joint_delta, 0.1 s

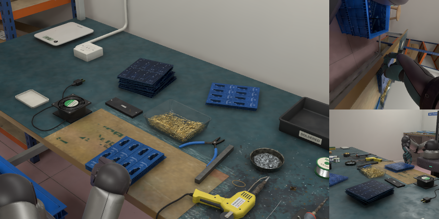R joints 112 103 107 142 -63 61 -97, 345 -37 22, 78 7 -62, -21 97 -15, 0, tips 33 78 94, 29 110 121, 5 40 64, -10 37 59, -22 38 54. Torso joints 470. Base. Camera -263 -746 821, 63 57 -53, 67 -74 -1

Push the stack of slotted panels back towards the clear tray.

R499522506501493514474500t500500500i500500500m500500500r500500500l500500500 B500500500
